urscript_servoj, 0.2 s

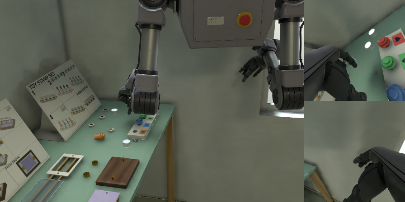R joints -23 0 137 21 -70 24, 361 -178 232, 10 57 -81, 98 -19 -1, 96, tips 15 -12 123, 26 105 124, 5 106 125, -16 106 122, -40 102 103. L joints -24 7 109 -22 -50 22, 344 369 95, 1 25 -97, -97 -22 -7, 40, tips 15 -11 125, 24 -87 126, 5 -43 75, -11 -40 66, -27 -38 59. Torso joints 570. Base. Camera -1129 215 759, 92 2 -39, 1 -100 -4
servoj([-0.3999, 0.0050, 2.3995, 0.3747, -1.2277, 0.4276]) # right
rq_move(0) # right
set_thumb([0.015, -0.012, 0.123]) # right
set_index([0.026, 0.105, 0.124]) # right
set_middle([0.005, 0.106, 0.125]) # right
set_ring([-0.016, 0.106, 0.122]) # right
set_little([-0.040, 0.102, 0.103]) # right
servoj([-0.4266, 0.1185, 1.9071, -0.3829, -0.8658, 0.3918]) # left
rq_move(150) # left
set_thumb([0.015, -0.011, 0.125]) # left
set_index([0.024, -0.087, 0.126]) # left
set_middle([0.005, -0.043, 0.075]) # left
set_ring([-0.011, -0.040, 0.066]) # left
set_little([-0.027, -0.038, 0.059]) # left
set_torso([0.570])
set_base([0.000, 0.000, 0.0000])

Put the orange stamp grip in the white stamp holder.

servoj([-0.3999, 0.0010, 2.3993, 0.3717, -1.2273, 0.4246]) # right
servoj([-0.5717, 0.2253, 1.8977, -0.5066, -0.7436, 0.4890]) # left
rq_move(161) # left
set_thumb([0.015, -0.013, 0.125]) # left
set_index([0.024, -0.083, 0.126]) # left
set_ring([-0.011, -0.041, 0.066]) # left
set_base([0.000, 0.000, -0.0004])
